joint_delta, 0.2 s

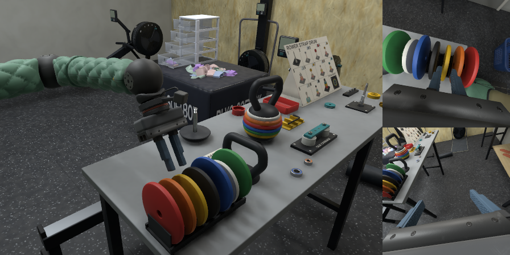R joints -21 50 67 121 -93 85 -15, 469 -738 214, 81 20 -56, 23 -97 -1, 110. L joints 86 21 -79 109 -89 67 -3, 646 -207 152, -1 -55 -84, -100 1 0, 22. Torso joints 528. Camera 302 -635 525, 60 66 -45, 74 -67 1

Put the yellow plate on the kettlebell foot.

L487485487491479489505500
